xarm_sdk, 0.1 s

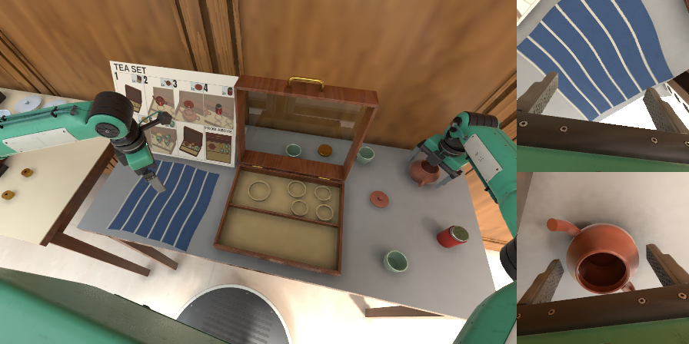R 750 -476 836, 0 1 -100, -69 -72 0, 107. L 420 282 964, -1 -1 -100, -67 -74 1, 110. Base. Camera 193 -109 1507, 49 19 -85, 32 -95 -2
right.set_servo_cartesian([749.7, -476.4, 836.0, -179.7, 0.4, -43.9])
right.set_gripper_position(827)
left.set_servo_cartesian([420.1, 281.6, 963.7, 179.3, -0.1, -42.1])
left.set_gripper_position(850)
base.move(0.0, 0.0, 0.0)

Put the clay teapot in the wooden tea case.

right.set_servo_cartesian([749.6, -476.4, 835.9, -179.7, 0.4, -43.9])
right.set_gripper_position(618)
left.set_servo_cartesian([420.0, 281.6, 963.7, 179.3, -0.1, -42.1])
base.move(0.1, 0.2, 0.0)
